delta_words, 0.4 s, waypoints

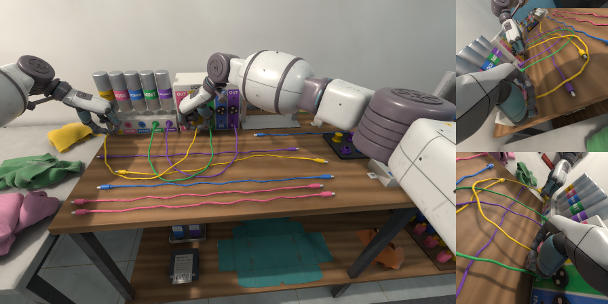R -114 412 666, 5 98 18, -100 4 7, 0, tips 26 47 134, 28 67 135, 9 55 89. L -426 408 636, 6 99 13, -97 9 -21, 0, tips 27 -49 135, 32 -67 136, 8 -56 78. Base. Head -5 38. Camera 1248, 0 62 79, 100 0 0

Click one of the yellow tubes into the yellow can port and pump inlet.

R right 2 down 1 away 6 tipaway 0t498505498i500497498m500500500 L left 1 near 8 tipaway 0t499486492i498513492m500500500 B500500500 E500500
